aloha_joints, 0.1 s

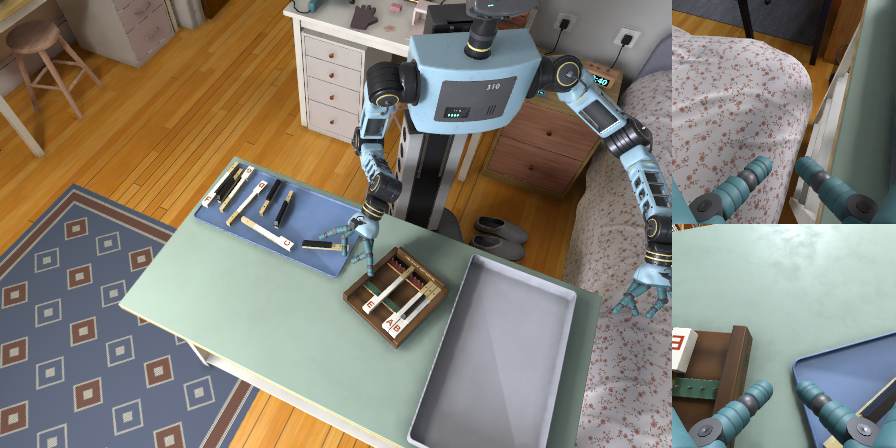R joints -17 4 3 135 -25 -85 131, 410 -367 98, 50 -51 -70, -72 -70 -1, 112, tips 19 -88 118, 19 88 118, -19 17 131, -19 -17 131. L joints 38 51 -35 79 -121 48 -90, 663 367 125, 70 -15 -69, -20 -98 1, 112, tips 19 88 119, 19 -88 119, -19 -17 132, -19 17 131. Torso joints 736. Base. Camera 1061 -457 1254, -55 5 -83, 9 100 0
[0.667, 0.890, -0.604, 1.382, -2.112, 0.833, -1.568, 1.00, 0.019, 0.088, 0.119, 0.019, -0.088, 0.119, -0.019, -0.017, 0.132, -0.019, 0.017, 0.131, -0.295, 0.077, 0.052, 2.360, -0.444, -1.475, 2.282, 1.00, 0.019, -0.088, 0.118, 0.019, 0.088, 0.118, -0.019, 0.017, 0.131, -0.019, -0.017, 0.131, 0.736, 0.000, 0.000, 0.000]

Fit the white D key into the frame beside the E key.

[0.667, 0.889, -0.605, 1.381, -2.114, 0.832, -1.567, 1.00, 0.019, 0.088, 0.119, 0.019, -0.088, 0.119, -0.019, -0.017, 0.131, -0.019, 0.017, 0.131, -0.501, 0.130, 0.297, 2.469, -0.203, -1.364, 2.201, 1.00, 0.019, -0.088, 0.118, 0.019, 0.089, 0.118, -0.019, 0.017, 0.131, -0.019, -0.016, 0.131, 0.736, 0.000, 0.000, 0.000]
